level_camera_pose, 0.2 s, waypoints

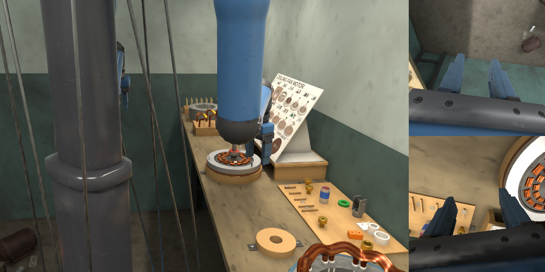R 184 399 984, 4 100 0, -54 2 84, 68. L -328 299 1233, -3 97 25, -99 0 -10, 40. Base. Camera 515, 1 32 95, 100 -2 0
R546600496504600500446502584068 L418575558497597525401500490040 B500500500

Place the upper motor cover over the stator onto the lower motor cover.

R556600484506600499461504592068 L418575558497597525401499490040
